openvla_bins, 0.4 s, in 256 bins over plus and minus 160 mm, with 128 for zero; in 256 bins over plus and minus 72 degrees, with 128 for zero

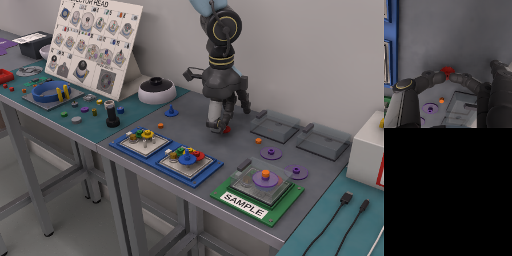R 83 -6 1021, 7 83 55, 43 -52 74, 5, tips 0 -16 158, 30 103 173, 0 12 160, -30 103 173. Camera 1348, -5 -85 -52

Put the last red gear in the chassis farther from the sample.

82 110 101 127 116 121 0 128 128 128 128 126 129 128 128 128 128 126 129
